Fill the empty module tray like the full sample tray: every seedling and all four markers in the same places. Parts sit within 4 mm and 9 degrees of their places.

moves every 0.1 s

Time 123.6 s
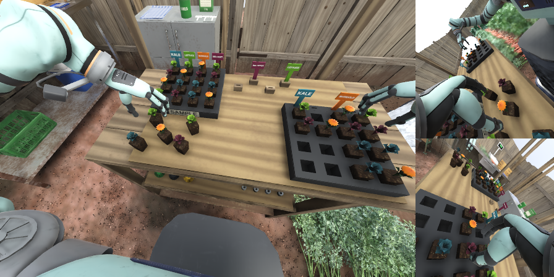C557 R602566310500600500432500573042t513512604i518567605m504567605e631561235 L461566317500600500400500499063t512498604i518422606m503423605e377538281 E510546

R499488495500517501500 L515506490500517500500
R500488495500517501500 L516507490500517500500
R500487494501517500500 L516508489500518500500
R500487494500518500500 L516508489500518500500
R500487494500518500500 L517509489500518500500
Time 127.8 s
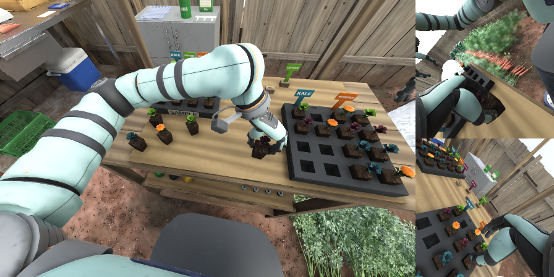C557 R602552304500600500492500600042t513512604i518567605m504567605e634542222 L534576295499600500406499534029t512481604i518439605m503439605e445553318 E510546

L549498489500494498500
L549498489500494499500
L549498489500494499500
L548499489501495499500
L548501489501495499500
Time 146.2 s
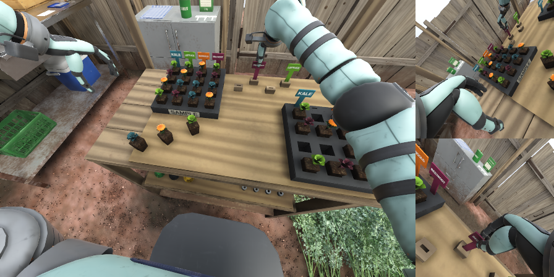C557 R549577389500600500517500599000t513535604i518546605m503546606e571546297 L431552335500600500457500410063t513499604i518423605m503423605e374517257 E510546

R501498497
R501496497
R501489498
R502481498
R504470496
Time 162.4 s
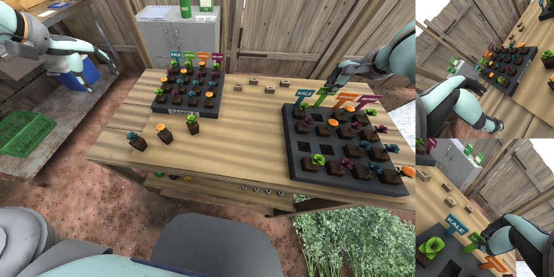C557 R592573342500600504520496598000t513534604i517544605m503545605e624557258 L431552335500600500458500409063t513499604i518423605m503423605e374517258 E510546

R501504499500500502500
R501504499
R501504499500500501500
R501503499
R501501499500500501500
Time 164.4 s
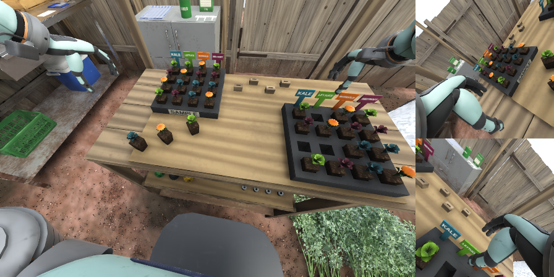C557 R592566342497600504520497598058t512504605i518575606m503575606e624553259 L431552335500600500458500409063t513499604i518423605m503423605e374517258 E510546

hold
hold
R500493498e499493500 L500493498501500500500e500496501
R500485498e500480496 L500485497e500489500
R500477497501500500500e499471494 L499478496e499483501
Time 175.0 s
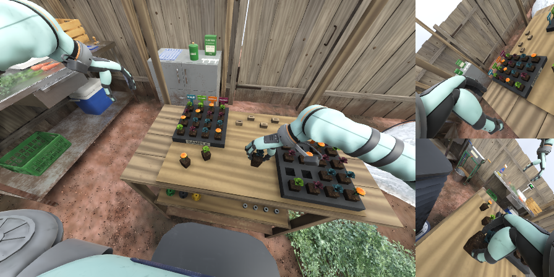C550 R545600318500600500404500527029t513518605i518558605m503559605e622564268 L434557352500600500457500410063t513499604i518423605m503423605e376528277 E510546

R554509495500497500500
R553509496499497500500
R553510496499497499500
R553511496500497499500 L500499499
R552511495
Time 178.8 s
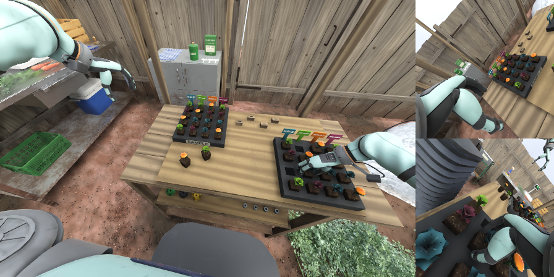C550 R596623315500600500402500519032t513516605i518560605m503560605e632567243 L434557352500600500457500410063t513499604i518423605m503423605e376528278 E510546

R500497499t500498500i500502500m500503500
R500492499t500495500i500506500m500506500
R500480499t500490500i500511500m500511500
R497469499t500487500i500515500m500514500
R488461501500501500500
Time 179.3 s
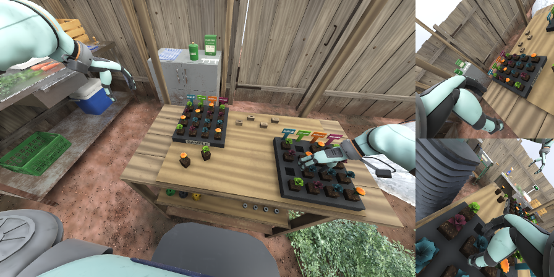C550 R595613315500600500402500520057t513504605i518574606m503574606e632562242 L434557352500600500457500410063t513499604i518423605m503423605e375528278 E510546

R476459502500502500500
R462468504500504501500
R452480506500505501500
R447487506500505501500
R446491506500506500500
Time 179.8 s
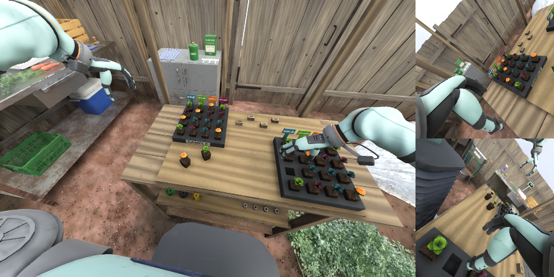C550 R572601318500600500404500528064t513501605i518577606m503577605e631558250 L434557352500600500457500410063t513499604i518423605m503423605e376528278 E510546

R445494506500507500500
R445496506500507501500
R445498506501507501500
R445500506501508501500
R444500506501508501500
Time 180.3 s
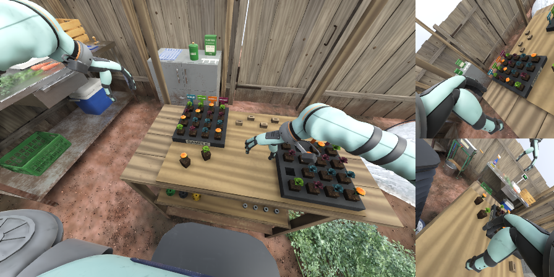C550 R541600322500600500409500541064t513501605i518577606m503577605e622562268 L434557352500600500457500410063t513499604i518423605m503423605e376528278 E510546

R445501506501508501500
R445502506500508501500
R445503506500507500500
R445504506501507500500
R445505506501507501500
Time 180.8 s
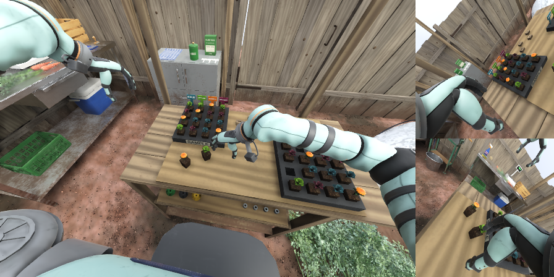C550 R511602326500600500415501553064t513501605i518577606m503577605e602566288 L434557352500600500457500410063t513499604i518423605m503423605e376528277 E510546

R446506506501507501500
R446507506501507501500e449510521
R446508506501506500500e447509517
R448509506501505500500e448509512
R457510504501504501500
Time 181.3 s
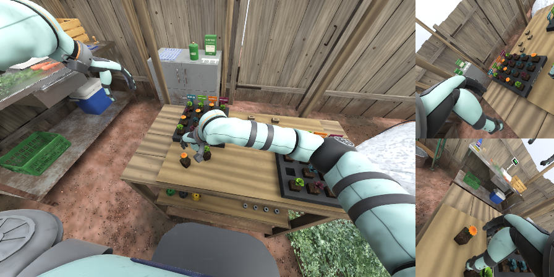C550 R482607330500600500422500562064t513501605i518577606m503577605e575569299 L434557352500600500457500410063t513499604i518423605m503423605e376528277 E510546

R468510503
R483507502501501500500
R495504500
hold
R501499499500500501500
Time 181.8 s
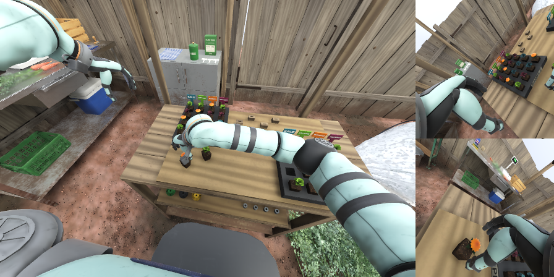C550 R475610331500600500423500564064t513501605i518577606m503577605e566571299 L434557352500600500457500410063t513499604i518423605m503423605e376528277 E510546

hold
hold
hold
hold
R502498498
hold
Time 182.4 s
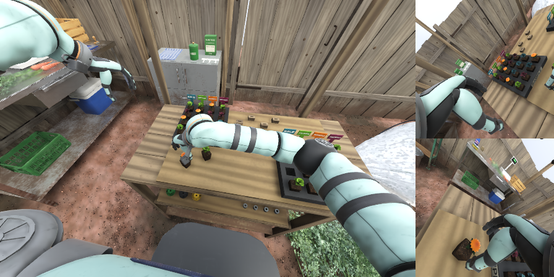C550 R476610331500600500423500564064t513501605i518577606m503577605e566572299 L434557352500600500457500410063t513499604i518423605m503423605e376528277 E510546

hold
hold
R501512498t500505500i499495500m500494500
R501525497t500510500i499490500m500489500
R501529497t500511500i500489500m500488500
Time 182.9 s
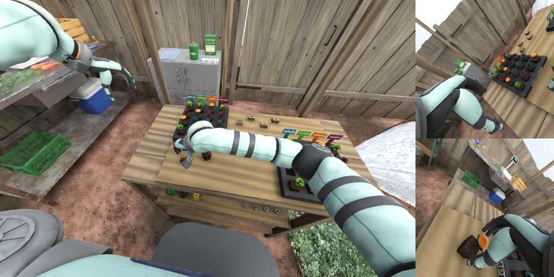C550 R476617330500600500423500564051t513507605i517571606m503570605e566575298 L434557352500600500457500410063t513499604i518423605m503423605e376528277 E510546

R501526497t500511500i500489500m500488500
R501516498t500510500i500489500m500495500
R501506499t500509500i500494500m500495500
Rt500503500i500495500m500495500
R501496499t500500499i500496499m500499499
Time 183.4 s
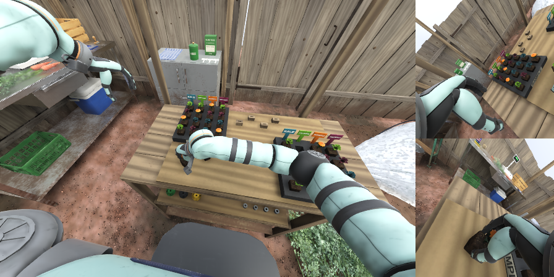C550 R476624330500600500423500564032t513516605i518560606m503560606e566580296 L434557352500600500457500410063t513499604i518423605m503423605e376528277 E510546

R501488499t500504499i500494499m500498499
R504479498t501510498i500493498
R517473497500499499500t501512498m500497499
R531471495500497500500t501512498i500492498m500496499
R543477494500495500500
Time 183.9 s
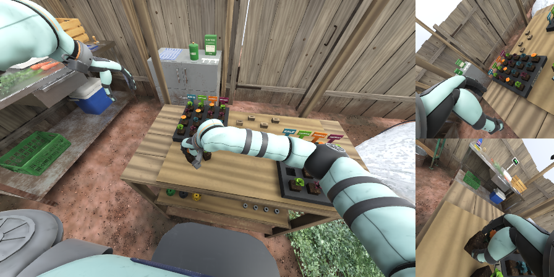C550 R485612329500600500421499561029t513517604i518558605m503559605e574574297 L434557352500600500457500410063t513499604i518423605m503423605e376528277 E510546

R550485493500494500500
R553490493499493500500
R553493493499493500500
R552495493500493499500
R553497493500492499500
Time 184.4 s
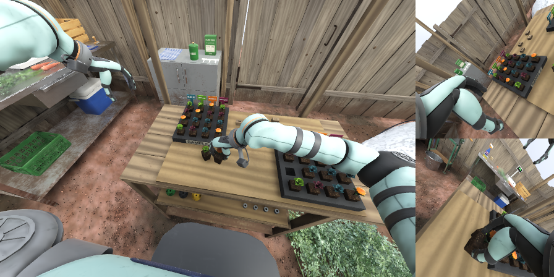C550 R513608326500600501414499551029t513517604i518558605m503559605e599570289 L434557352500600500457500410063t513499604i518423605m503423605e376528277 E510546

R554497493499491500500
R553498492499491500500
R553500492500491499500
R554500493500492499500
R554500493499492500500
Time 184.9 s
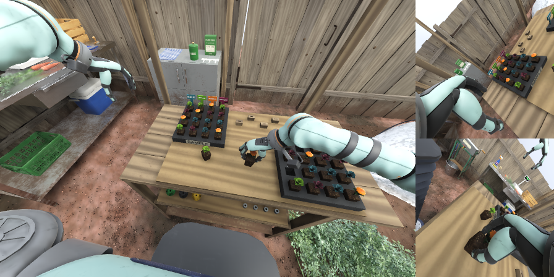C550 R539608322500600501407500537029t513517604i518558605m503559605e619565271 L434557352500600500457500410063t513499604i518423605m503423605e376528277 E510546

R553501493499492500500
R553502494500492500500
R553503493500493500500
R553505493499494499500
R551506493500494499500
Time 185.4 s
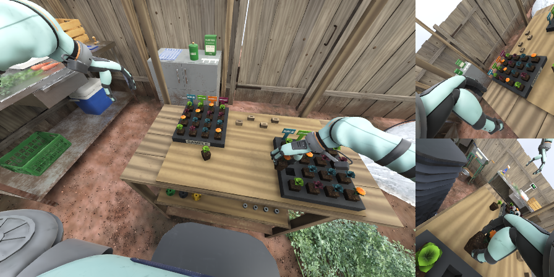C550 R570611319500600500403500523029t513517604i518558605m503559605e629560255 L434557352500600500457500410063t513499604i518423605m503423605e375528277 E510546

R542507494500496500500
R531507496500497500500
R517505497
R506503498
R501500499499500499500
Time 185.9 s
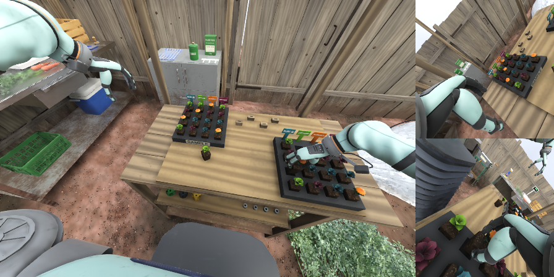C550 R581614317499600501402499519029t513517604i518558605m503559605e631560248 L434557352500600500457500410063t513499604i518423605m503423605e375528278 E510546

hold
hold
R499499499
R499500499t502511498
R499506499
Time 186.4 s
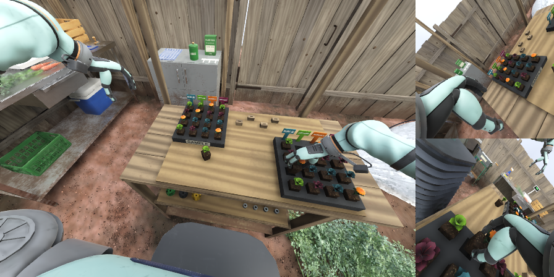C550 R581615317500600500402500519029t513517604i518558605m503559605e631560249 L434557352500600500457500410063t513499604i518423605m503423605e375528278 E510546

R498512499501501500500
R499515500
R499516499
R500513499
R500508499
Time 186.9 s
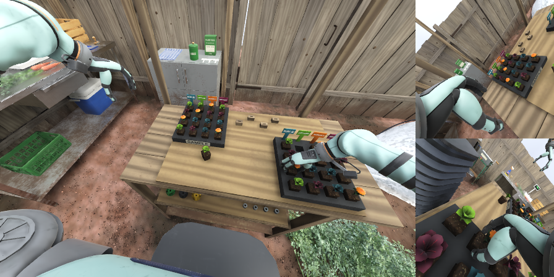C550 R581623317500600500402500520029t513517604i518558605m503559605e630565249 L434557352500600500457500410063t513499604i518423605m503423605e375528277 E510546

hold
hold
hold
hold
R500501499t501505499i499496499m500498499
Rt501500500i500499500m500499500
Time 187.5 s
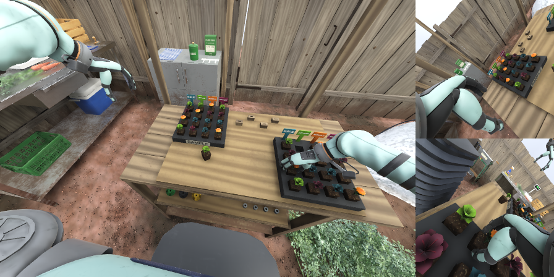C550 R581623318500600500402500520029t513517604i518558605m503559605e630565249 L434557352500600500457500410063t513499604i518423605m503423605e376528278 E510546

Rt500499500i500501500m500501500
R501499498t500499500i500502500m500502500
R501497498t500498500i500503500m500503500
R500493499t500498500i500503500m500503500
R500483499t500492500i500510500m500509500
R499472499t500488500i500514500m500513500
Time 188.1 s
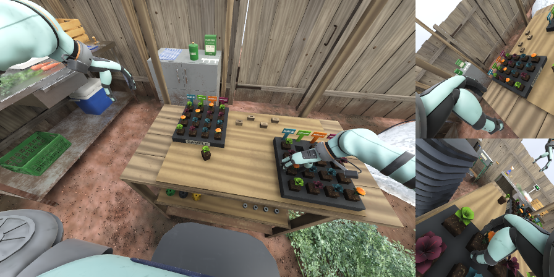C550 R581620317500600500402500520039t513513604i518564605m503564605e631564249 L434557352500600500457500410063t513499604i518423605m503423605e375528277 E510546

R493462501500502500500t500488500i500513500m500513500
R484458503500506500500i500508500
R470466507500509500500
R459477510500512501500
R453486512500514501500
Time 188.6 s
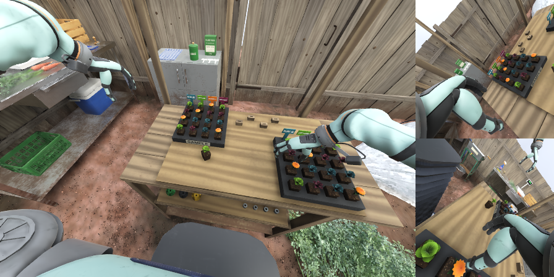C550 R569603321500600500405500533064t513501604i518577605m503577605e630556254 L434557352500600500457500410063t513499604i518423605m503423605e375528278 E510546

R451492512500515500500
R451496511500517500500
R451498511500518501500
R451500511501518501500
R452502511501517500500
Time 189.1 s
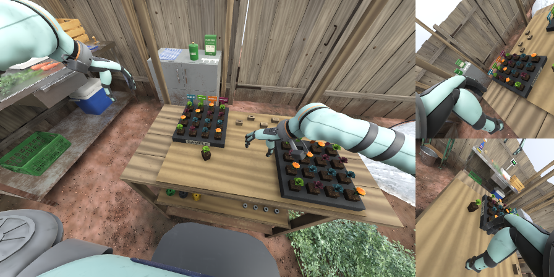C550 R542601328500600500420501561064t513501604i518577605m503577605e620558272 L434557352500600500457500410063t513499604i518423605m503423605e376528277 E510546

R452504512501517501500e466513536
R452506512501518501500e461515535
R452507512501517500500e457513533
R452508512501516500500
R452510511500515500500
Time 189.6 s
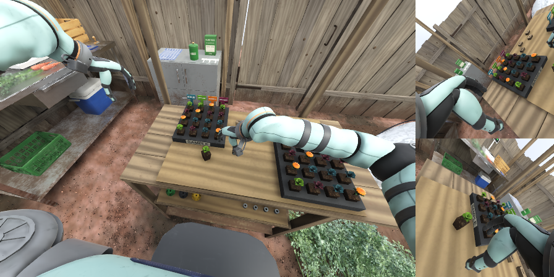C550 R515605335500600500444500583064t513501604i518577605m503577605e599564291 L434557352500600500457500410063t513499604i518423605m503423605e376528277 E510546

R454512510500513500500
R462512509501509500500
R474512506501506500500
R487508502
R496504500501501501500
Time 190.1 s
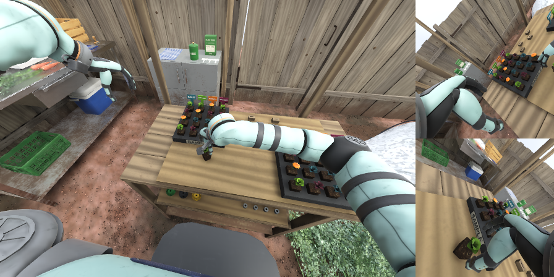C550 R498611339501600499457501590064t513501604i518577605m503577605e580568298 L434557352500600500457500410063t513499604i518423605m503423605e376528277 E510546

hold
hold
hold
hold
R501510498t500506500i500495500m500494500
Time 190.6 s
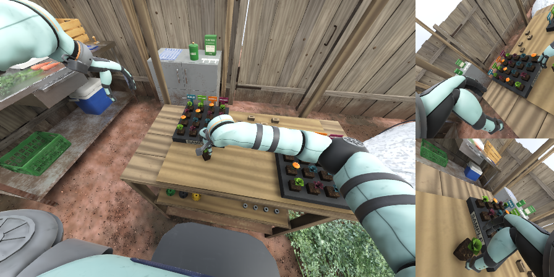C550 R497612340500600500457500590064t513501604i518577605m503577605e580569298 L434557352500600500457500410063t513499604i518423605m503423605e376528277 E510546

R501521497t500512500i500489500m500489500
R502525497500501500500t500512500i500489500m500488500
R502524498t500512500i500489500m500488500
R501515499t500511500i500490500m500490500
R501505499i500494500m500495500
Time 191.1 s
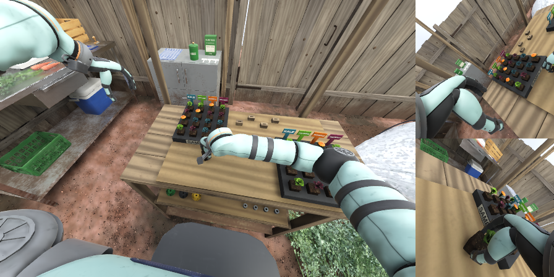C550 R498623339500600500458500591036t513515605i518564606m503563605e579576295 L434557352500600500457500410063t513499604i518423605m503423605e376528277 E510546

Rt500498500i500498500m501500500
R501496499t500502499i500497499m500499499
R504488499500499500500t500507498i499495498m500497499
R509479499500498500500t500511498i499494498
R526475500500495500500
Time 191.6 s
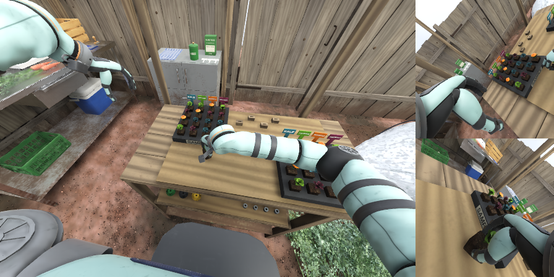C550 R499621339500600500457500590031t513517604i518560605m503560605e581573296 L434557352500600500457500410063t513499604i518423605m503423605e376528277 E510546

R542475501500492500500t501510498i500493499m500496499
R552478502500489500500
R555481502500487500500
R555483502500486500500
R554485502500485500500
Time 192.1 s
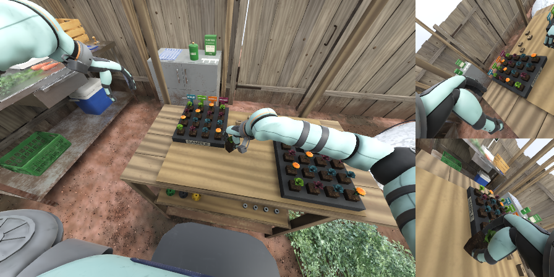C550 R525609341500600500439500579029t513518604i518559605m503560605e605564286 L434557352500600500457500410063t513499604i518423605m503423605e376528277 E510546

R554486502499484500500
R555487502499484499500
R556488503500484500500
R556489503500483500500
R556490502500483500500
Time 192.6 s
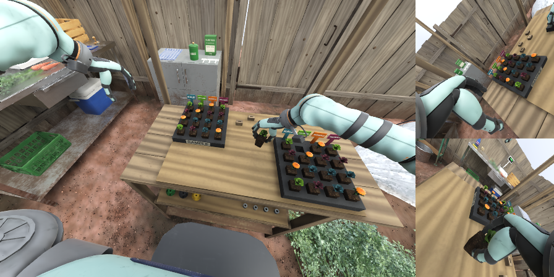C550 R555603342500600500417500557029t513518604i518559605m503560605e620557273 L434557352500600500457500410063t513499604i518423605m503423605e376528277 E510546

R555491502500484500500
R555493502500485499500
R555494502500485499500
R555497502500486499500
R554501502499488499500
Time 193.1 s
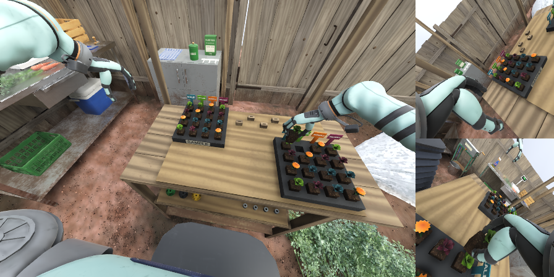C550 R586599344499600501405499531029t513518604i518559605m503560605e623557268 L434557352500600500457500410063t513499604i518423605m503423605e375528277 E510546

R549511502499490499500
R540522501500492499500
R522529500
R506530499
R500520499
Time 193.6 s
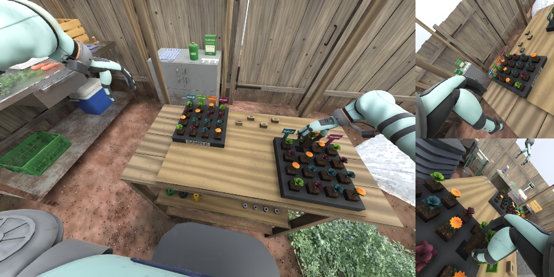C550 R603612345499600500402499520029t513518604i518559605m503560605e620562271 L434557352500600500457500410063t513499604i518423605m503423605e375528277 E510546

R499508499
hold
hold
R500499499
hold
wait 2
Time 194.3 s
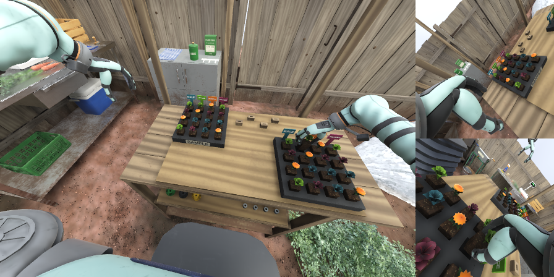C550 R603614345500600500402500520029t513518604i518559605m503560605e620564271 L434557352500600500457500410063t513499604i518423605m503423605e375528277 E510546

hold
R499498499
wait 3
R499506498500499500500
R499513498
R500515499500499500500
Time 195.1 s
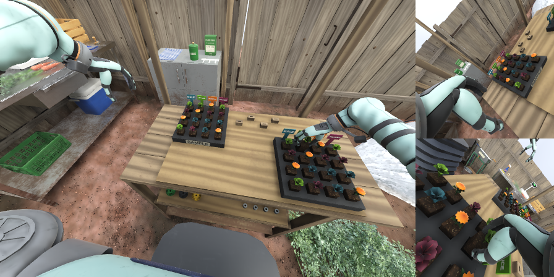C550 R602617345500600500402500519029t513518604i518559605m503560605e619565272 L434557352500600500457500410063t513499604i518423605m503423605e375528277 E510546

R500514499
R500511499
R500507499
hold
hold
